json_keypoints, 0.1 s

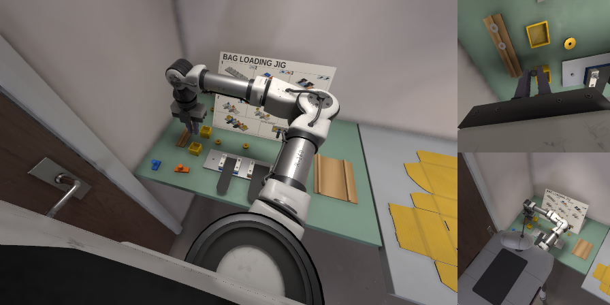R 642 277 901, 0 1 -100, 0 -100 -1, 15. Base. Camera 241 20 1376, 57 16 -81, 27 -96 0
{"arm": {"points": [642.9, 275.9, 1021.2, 642.5, 294.7, 901.4, 642.5, 260.0, 901.0]}, "base": [0.0, 0.0, 0.000]}

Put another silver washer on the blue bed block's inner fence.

{"arm": {"points": [626.7, 220.4, 1020.2, 625.4, 231.4, 900.3, 625.2, 211.5, 900.1]}, "base": [-0.1, -0.2, 0.000]}
